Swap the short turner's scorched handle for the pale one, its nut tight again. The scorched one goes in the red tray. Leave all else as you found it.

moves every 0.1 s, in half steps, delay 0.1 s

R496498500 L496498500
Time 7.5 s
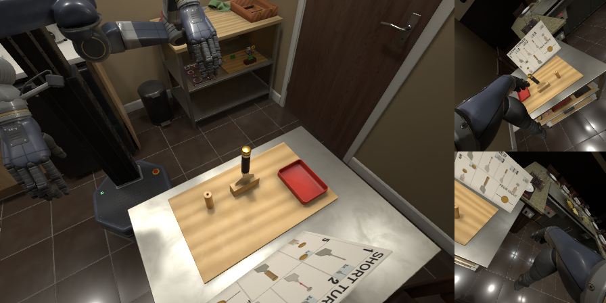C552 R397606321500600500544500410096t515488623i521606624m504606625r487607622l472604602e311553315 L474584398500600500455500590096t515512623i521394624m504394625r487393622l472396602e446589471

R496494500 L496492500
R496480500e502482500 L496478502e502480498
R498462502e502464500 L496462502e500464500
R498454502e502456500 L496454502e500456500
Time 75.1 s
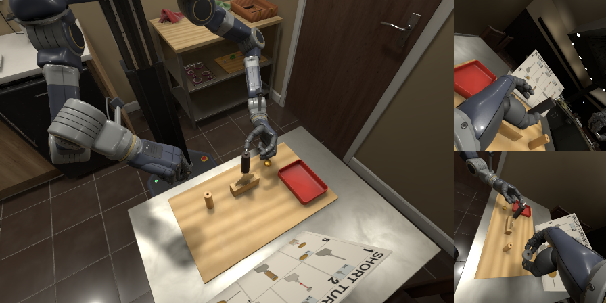C552 R460617324500600500600500509020t515530624i524565626m506565625r490542556l478542551e383614348 L514638358443500418418500557038t515478624i524425625m506425625r490460565l479461559e518614487

L469500459t500499500i500501500m500501500r500500501l500500501
L474500467t500492499i500504500m500505500r500500499l500500499
L482500478t499505501i500499501m500500501r500500501l500500501
L489498487
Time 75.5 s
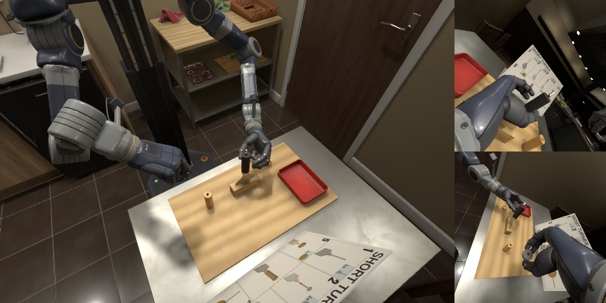C552 R460617324500600500600500509020t515530624i524565626m506565625r490542556l478542551e383614348 L509638350443500418418500557031t515474624i524428625m506428625r490460565l478461559e515620482

Lt500506501
L498498500
hold
hold
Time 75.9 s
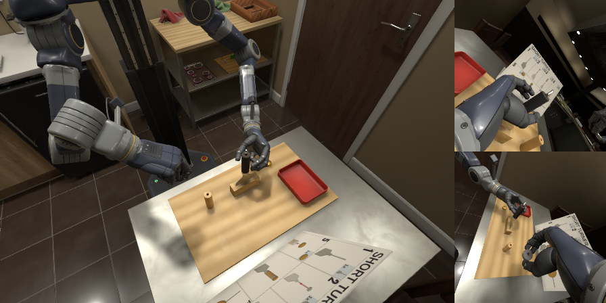C552 R460617324500600500600500509020t515530624i524565626m506565625r490542556l478542551e383614348 L508638350443500418418500557039t515480625i524426626m506427626r490459566l478461560e514621481

Lt500493500i500506500m500505500
hold
Li500506500m500506500
Lt500495500i500507500m500505500
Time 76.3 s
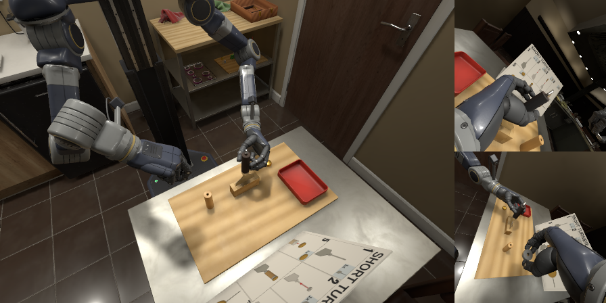C552 R460617324500600500600500509020t515530624i524565626m506565625r490542556l478542551e383614348 L508638350443500418418500557027t515474625i524432626m506432626r490459566l478461560e514621481

Lt500495500i500506500m500505500
Lt500498500i500507500m500506500
Lt500497499i500503499m500501499
Rt502508498i499494498l501500501 Lt500492497i499504498m500502498r500500499l501500498
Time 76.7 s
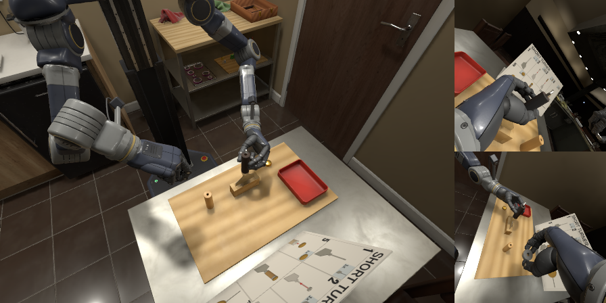C552 R460617324500600500600500509020t515530624i524565626m506565625r490542556l478542551e383614348 L508638350443500418418500557022t515474625i524437626m506436626r490459566l478461560e514621481

Lt501486496i499505498m500503498r500500497l501500497
Lt501486496m500505498
L498494502t501488497i499507498r500500497l501500497
L498486502r500500497
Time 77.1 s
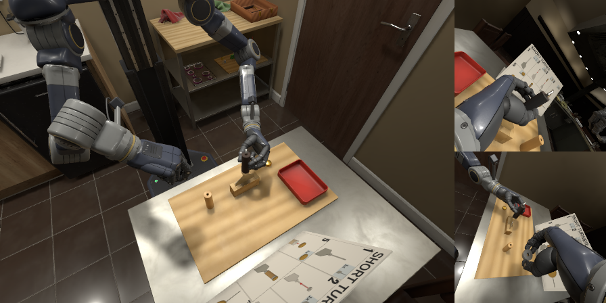C552 R460617324500600500600500509020t515529624i524565625m506564625r490543556l478542551e383614348 L508638350443500418418500557021t515471624i524436626m506435625r490460563l479461557e514621481

L498472502l500500498
L498456502r500500497l500500498
L498440502
L500426500r500500497l500499498
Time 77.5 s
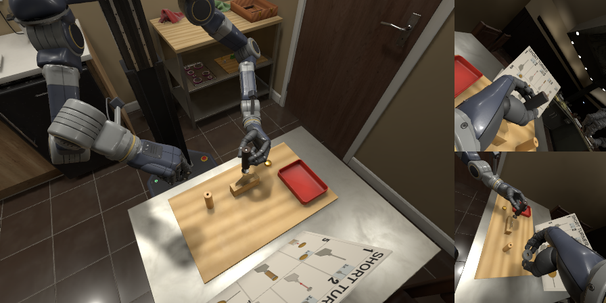C552 R460617324500600500600500509020t515529624i524565625m506564625r490543556l478542551e383614348 L508629350443500418418500557021t515471624i524436626m506435625r490460560l479461554e514620483

L498416500
L498414502
L508418503504500498500r499499498l500499498
L523426506511498493500
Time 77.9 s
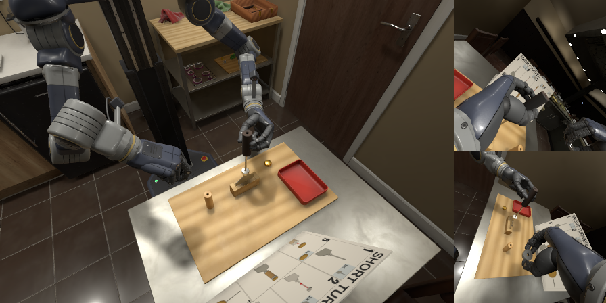C552 R459617324500600500600500509020t515529624i524565625m506564625r490543556l478542551e383614348 L509611350443501418418499557021t515471624i524436626m506435625r490460558l479459552e515618484

L544452513525496487500
L570492519536496480500t502488497r500498499l500499499
L585520521544496475500e585378509
L589530521548494475500e577368502
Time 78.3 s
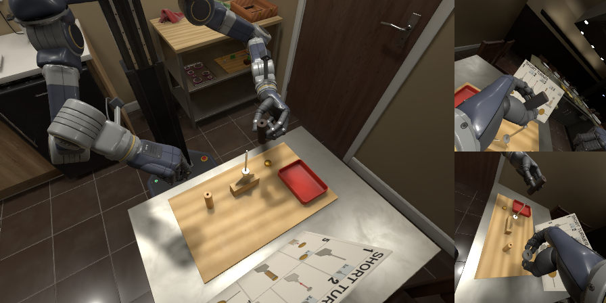C552 R460617324500600500600500509020t515529624i524565625m506564625r490543556l478542551e383614348 L523609353448530420416497554021t515471624i524436626m506435625r490458556l478458551e529601486

L584534517549492473500e563374483
L580542513551492472500e548390465
L571552508553494470500
L563562501553494470500
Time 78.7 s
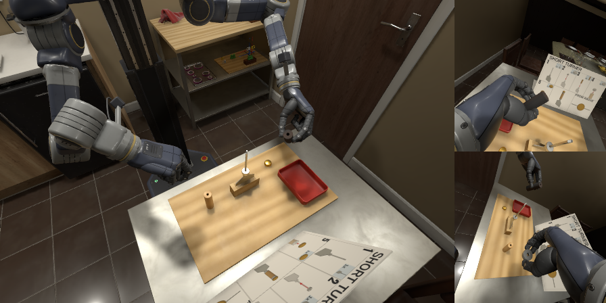C552 R460616324500600500600500509020t515529624i524565625m506564625r490543556l478542551e383614348 L542620357461568437413495548021t515471624i524436626m506435625r490457556l478458551e540577480

L552572494551494472500
L541580491551494472500e519472401
L531582489549494473500e512480392
L523578485545494473500e503498395
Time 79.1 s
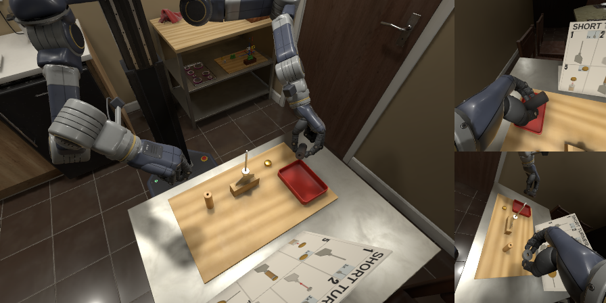C552 R460617324500600500600500509020t515529624i524565625m506564625r490543556l478542551e383614348 L553639356480592467410496543021t515471624i524436626m506435625r490457556l478458551e544570460

Re504504504 L515572486538494478500e495508400
L511564489532496480500
L511550491526496483500
Rt500508498 L507538493521496488500
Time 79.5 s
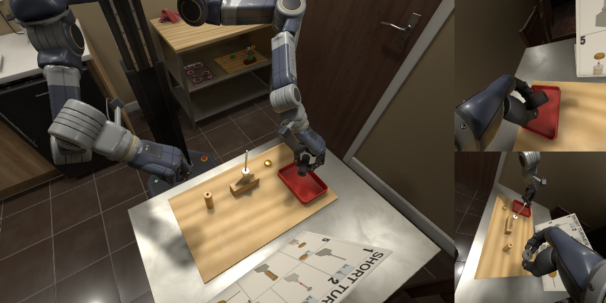C552 R460617324500600500600500509020t515529624i524565625m506564625r490543556l478542551e384615348 L557653354495599491408499539021t515471624i524436626m506435625r490457556l478458551e542572442

L504530498515498492500
L502518500510500495500
L500508500506500495500
hold
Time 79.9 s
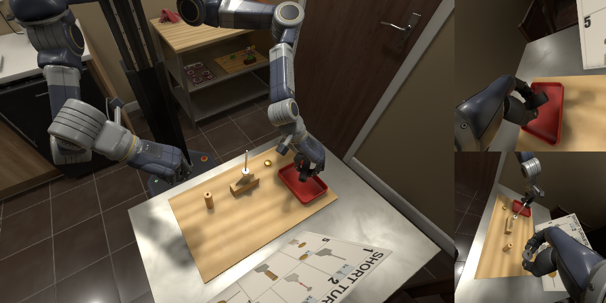C552 R460617324500600500600500509020t515529624i524565625m506564625r490543556l478542551e384615348 L558658353500600500407500538021t515471624i524436626m506435625r490457556l478458551e541574436

L498500500
hold
hold
hold
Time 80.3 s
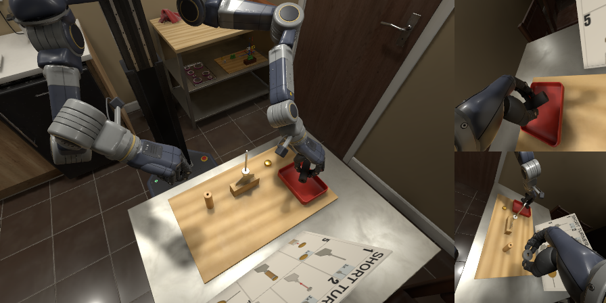C552 R460617324500600500600500509020t515529624i524565625m506564625r490543556l478542551e384615348 L558658353500600500407500538021t515471624i524436626m506435625r490457556l478458551e540575436

L498506502
L498516502e497504490
L498528500
L498534500
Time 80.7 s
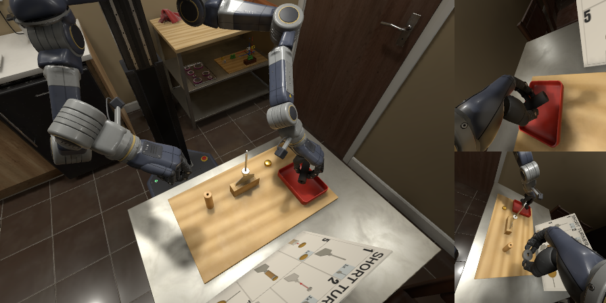C552 R460617324500600500600500509020t515529624i524565625m506564625r490543556l478542551e384615348 L558662353500600500407500538021t515471624i524436626m506435625r490457556l478458551e540576435

L496538502
L498534502500500500500
L498526500
L498518502
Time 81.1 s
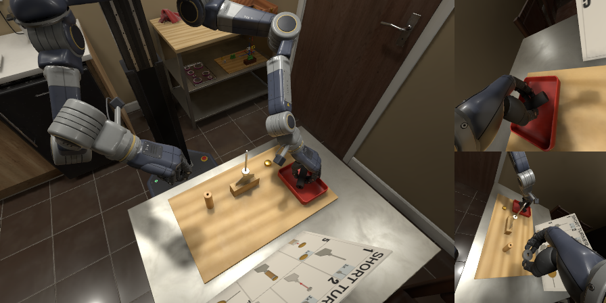C552 R460617324500600500600500509020t515529624i524565625m506564625r490543556l478542551e384615348 L558670353500600500407500538021t515471624i524436626m506435625r490457556l478458551e539581433

L498512502
L498506500
L498502500
hold
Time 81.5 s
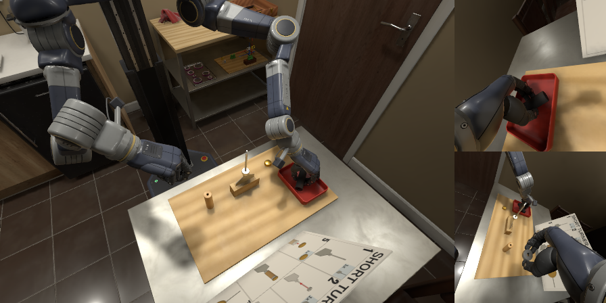C552 R460617324500600500600500509020t515529624i524565625m506564625r490543556l478542551e384615348 L558672353500600500407500538021t515471624i524436626m506435625r490457556l478458551e538583433

hold
Lt502491498i499505499m500504499
Lt501497500i500502500m500501500
L498498502500502500500t500501500i500499500m500499500
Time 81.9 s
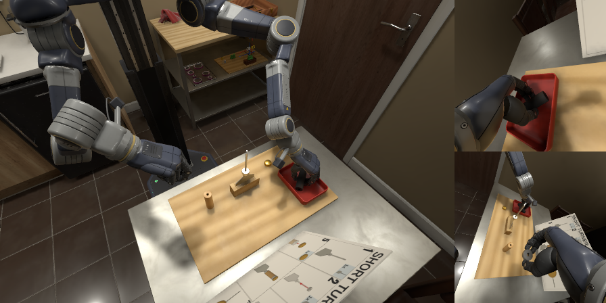C552 R460617324500600500600500509020t515529624i524565625m506564625r490543556l478542551e384615348 L558672353500600500407500538022t516472624i524435626m506435625r490457556l478458551e538583433

R496498500 L498496502t499502500i500498500m500498500
R490500497500502498500 L498488502500500500500t500503500i500497500m500496500
R479502492 L496474502500498500500t500504500i500496500m500496500e502482496
R464506482500504500500 L496452500t500510500i500489500m500490500r500500503l500502504e506466501
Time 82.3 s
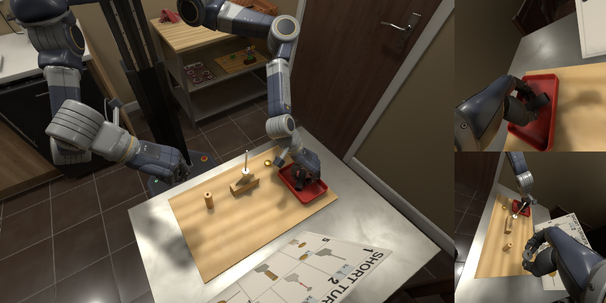C552 R458617323500600500600500508020t515529624i524565625m506564625r490543556l478542551e383615349 L558669353500600500408500538028t515475625i524432626m506431625r490457556l478458551e539581434

R449508473498504500500 L494432501500504500500r500501504l500501503
R436510467498506500500 L484414502500514500500r500502507l501502506
R432510463500506500500 L474402503500522500500r500501504l501500503e513442527
R436510467500506500500t502508498e471506509 L466396504500530500500r500499504l500500503e511432531
